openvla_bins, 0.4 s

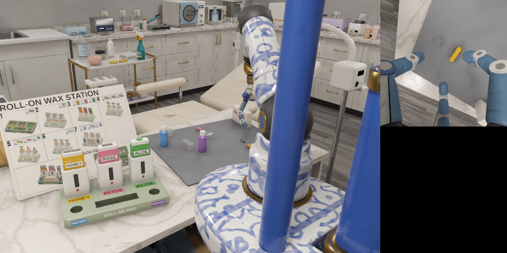R 254 -15 1309, 9 97 20, -46 -14 88, 70, tips 0 -43 147, 37 22 146, -37 21 147. Base. Camera 622, 1 -92 -39

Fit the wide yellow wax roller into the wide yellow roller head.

128 163 144 128 128 128 126 128 128 128 128 128 128 128 128 128 128 128 128
